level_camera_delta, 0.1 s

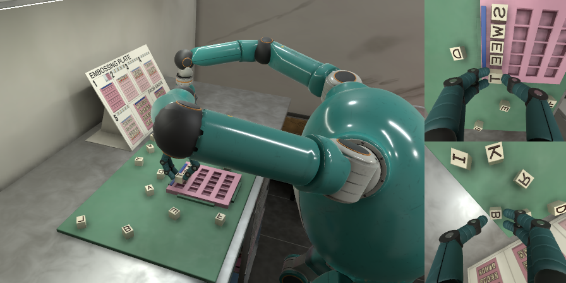R -79 575 1133, 0 100 -1, -80 -1 -59, 27, tips 0 -22 145, 12 22 147, -12 21 146. L -62 566 768, -1 100 0, 95 1 -32, 19, tips 0 19 146, 12 -17 147, -12 -18 147. Base. Camera 635, 3 51 86, 100 -6 0

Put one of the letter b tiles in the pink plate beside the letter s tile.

R500500500500500500500t500500500i500501500m500500500 L500501500500500500485t500489496i500510497m500508498 B500500500
